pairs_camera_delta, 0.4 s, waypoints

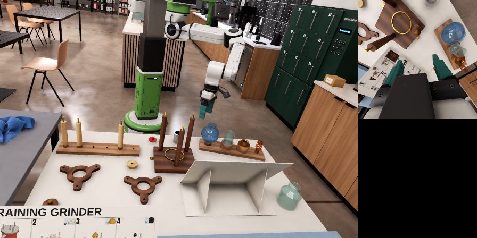R 134 -29 1201, -14 87 47, 49 -34 80, 78. Base. Camera 818, 15 -87 -47

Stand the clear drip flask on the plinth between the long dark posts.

position x=+0 y=+0 z=+0 | base forward=+49 left=+20 turn_left=+0.0
